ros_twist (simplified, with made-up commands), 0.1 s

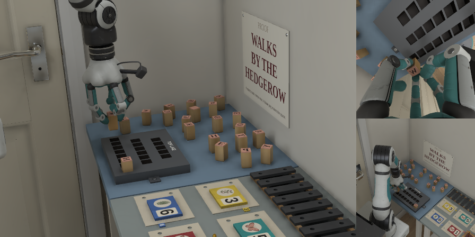R 432 207 82, 0 1 -100, -99 13 0, 16, tips 0 -23 147, 26 -9 108, 7 10 146, -7 10 147, -26 -8 108. Camera 107 -1126 559, 33 88 -34, 93 -37 -6

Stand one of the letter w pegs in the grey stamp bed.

twist: {linear: {x: 0.002, y: 0.000, z: -0.068}, angular: {x: -0.02, y: -0.08, z: 0.01}}
gripper: {position: 0.001}
thumb: {thumb_x: 0.000, thumb_y: 0.000, thumb_z: 0.000}
index: {index_x: 0.000, index_y: 0.000, index_z: 0.000}
middle: {middle_x: 0.000, middle_y: 0.000, middle_z: 0.000}
ring: {ring_x: 0.000, ring_y: 0.000, ring_z: 0.000}
little: {little_x: 0.000, little_y: 0.000, little_z: 0.000}
